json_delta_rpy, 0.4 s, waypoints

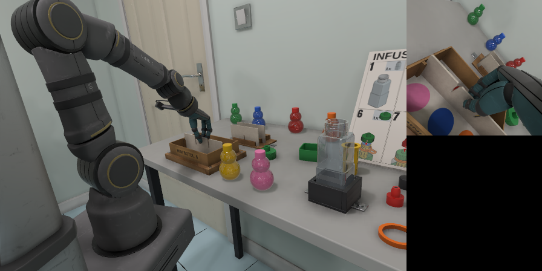R 407 -36 62, -2 2 -100, 93 -38 -3, 0, tips 13 33 104, 18 44 105, 5 44 104. Base. Camera -290 -384 314, 86 42 -29, 40 -91 -13

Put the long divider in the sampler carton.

{"arm": {"position": {"x": 0.1, "y": -0.3, "z": -4.3}, "thumb": {"thumb_x": -1.0, "thumb_y": 1.0, "thumb_z": 0.0}, "index": {"index_x": 0.0, "index_y": -1.0, "index_z": 0.0}, "middle": {"middle_x": -1.0, "middle_y": 0.0, "middle_z": 0.0}}}
